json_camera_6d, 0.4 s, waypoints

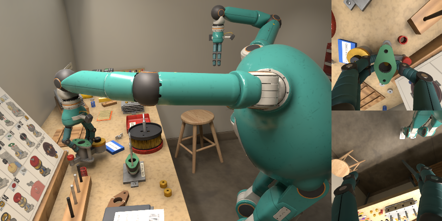R 275 -265 1405, 7 93 37, -26 38 -89, 126, tips 0 -75 146, 12 74 147, -12 74 147. L -293 121 928, 8 92 39, -60 36 -72, 30, tips 0 23 144, 12 -24 146, -12 -24 146. Base. Camera 1374, -6 -93 -37
{"right": {"position": [0.275, -0.265, 1.405], "rotation": [0.962, 0.040, -0.269, -0.264, 0.377, -0.888], "gripper": 0.126, "thumb": [0.000, -0.075, 0.146], "index": [0.012, 0.074, 0.147], "middle": [-0.012, 0.074, 0.147]}, "left": {"position": [-0.293, 0.121, 0.928], "rotation": [0.800, 0.174, -0.575, -0.595, 0.356, -0.720], "gripper": 0.030, "thumb": [0.000, 0.023, 0.144], "index": [0.012, -0.024, 0.146], "middle": [-0.012, -0.024, 0.146]}, "base": [0.000, 0.000, 0.000]}

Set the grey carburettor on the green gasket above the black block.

{"right": {"position": [0.275, -0.265, 1.405], "rotation": [0.962, 0.040, -0.269, -0.264, 0.376, -0.888], "gripper": 0.126, "thumb": [0.000, -0.075, 0.146], "index": [0.012, 0.074, 0.147], "middle": [-0.012, 0.074, 0.147]}, "left": {"position": [-0.291, 0.040, 0.895], "rotation": [0.781, 0.182, -0.598, -0.619, 0.362, -0.698], "gripper": 0.015, "thumb": [0.000, -0.003, 0.133], "index": [0.012, -0.001, 0.138], "middle": [-0.012, 0.000, 0.138]}, "base": [0.000, 0.000, 0.000]}
